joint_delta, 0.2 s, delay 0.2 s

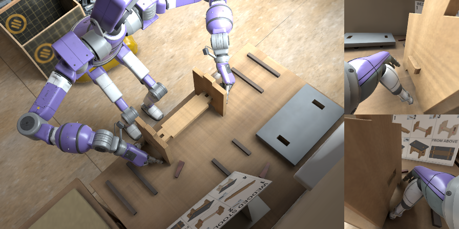R joints 99 76 -66 116 -102 41 -128, 545 -219 29, 2 54 -84, 100 -2 1, 69, tips 15 -10 123, 15 104 124, 6 44 74, -10 40 66. L joints 111 70 -80 116 75 -37 61, 551 160 35, -1 -61 -79, -100 2 0, 69, tips 15 10 123, 15 -104 124, 6 -44 74, -10 -40 66. Torso joints 242. Base. Camera 1064 -391 1332, -40 24 -89, 69 72 -12

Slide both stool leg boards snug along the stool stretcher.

R500500500500501500499499t500500500i500500500m500500500r500500500 L491492499502478507522499t500500500i500500500m500500499r500500500 B500500500
